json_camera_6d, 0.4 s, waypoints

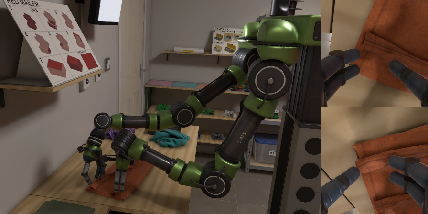R -277 298 1232, 0 97 25, 49 -22 85, 37, tips 0 -28 146, 12 26 146, -12 26 147. L -163 316 1193, -15 94 30, 2 -30 95, 37, tips 0 27 146, 12 -26 147, -12 -26 147. Base. Camera 678, 4 -96 -27
{"right": {"position": [-0.277, 0.298, 1.232], "rotation": [-0.873, -0.119, 0.474, 0.489, -0.217, 0.845], "gripper": 0.037, "thumb": [0.000, -0.028, 0.146], "index": [0.012, 0.026, 0.146], "middle": [-0.012, 0.026, 0.147]}, "left": {"position": [-0.163, 0.316, 1.193], "rotation": [-0.988, -0.152, -0.026, 0.021, -0.302, 0.953], "gripper": 0.037, "thumb": [0.000, 0.027, 0.146], "index": [0.012, -0.026, 0.147], "middle": [-0.012, -0.026, 0.147]}, "base": [0.000, 0.000, 0.000]}

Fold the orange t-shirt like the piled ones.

{"right": {"position": [-0.285, 0.323, 1.242], "rotation": [-0.887, -0.122, 0.445, 0.459, -0.334, 0.823], "gripper": 0.037, "thumb": [0.000, -0.028, 0.146], "index": [0.012, 0.026, 0.146], "middle": [-0.012, 0.027, 0.146]}, "left": {"position": [-0.160, 0.342, 1.195], "rotation": [-0.993, -0.120, 0.008, 0.052, -0.366, 0.929], "gripper": 0.037, "thumb": [0.000, 0.027, 0.146], "index": [0.012, -0.026, 0.147], "middle": [-0.012, -0.026, 0.147]}, "base": [0.000, 0.000, 0.000]}
